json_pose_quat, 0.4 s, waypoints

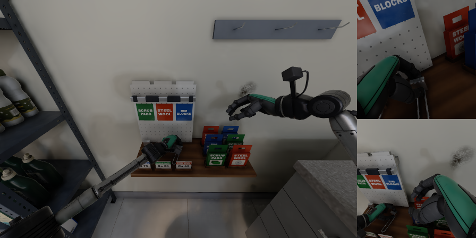R 556 -192 291, 20 69 -69, 98 -15 14, 20, tips 15 29 124, 24 64 125, 7 64 125, -10 40 66, -21 39 60. L 654 -3 23, 30 -42 -86, -91 14 -39, 12, tips 15 -32 125, 24 -59 126, 6 -60 126, -10 -40 66, -21 -39 59. Base. Head 0 22. Camera 175 0 516, 84 0 -54, 0 -100 0
{"right": {"position": [0.556, -0.192, 0.291], "rotation": [0.205, -0.680, -0.621, -0.333], "gripper": 0.020, "thumb": [0.015, 0.029, 0.124], "index": [0.024, 0.064, 0.125], "middle": [0.007, 0.064, 0.125], "ring": [-0.010, 0.040, 0.066], "little": [-0.021, 0.039, 0.060]}, "left": {"position": [0.654, -0.003, 0.023], "rotation": [0.013, 0.600, -0.754, 0.267], "gripper": 0.012, "thumb": [0.015, -0.032, 0.125], "index": [0.024, -0.059, 0.126], "middle": [0.006, -0.060, 0.126], "ring": [-0.010, -0.040, 0.066], "little": [-0.021, -0.039, 0.059]}, "base": [0.000, 0.000, 0.000], "head": [0.001, 0.386]}

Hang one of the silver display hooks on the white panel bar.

{"right": {"index": [0.024, 0.065, 0.125], "middle": [0.007, 0.065, 0.125]}, "left": {"position": [0.653, -0.003, 0.045], "gripper": 0.000, "thumb": [0.017, -0.050, 0.118], "index": [0.022, -0.048, 0.122], "middle": [0.006, -0.052, 0.122], "ring": [-0.010, -0.040, 0.061], "little": [-0.021, -0.039, 0.057]}, "base": [0.000, 0.000, -0.001]}
